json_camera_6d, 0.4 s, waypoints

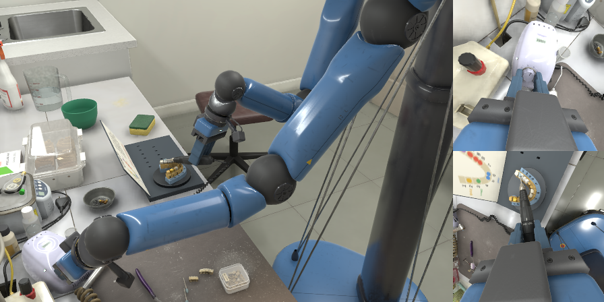R -76 19 1129, -38 80 47, 52 -23 82, 26. L -328 240 868, -57 41 72, 52 -50 70, 27. Base. Camera 716, -1 -85 -53
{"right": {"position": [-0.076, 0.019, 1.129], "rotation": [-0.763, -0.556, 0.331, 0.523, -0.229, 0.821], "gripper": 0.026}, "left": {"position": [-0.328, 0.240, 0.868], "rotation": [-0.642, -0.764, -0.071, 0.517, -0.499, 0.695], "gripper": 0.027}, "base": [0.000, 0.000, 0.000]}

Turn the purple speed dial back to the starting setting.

{"right": {"position": [-0.076, 0.007, 1.123], "rotation": [-0.765, -0.550, 0.336, 0.524, -0.229, 0.820], "gripper": 0.014}, "left": {"position": [-0.329, 0.239, 0.868], "rotation": [-0.641, -0.764, -0.075, 0.512, -0.498, 0.699], "gripper": 0.018}, "base": [0.000, 0.000, 0.000]}
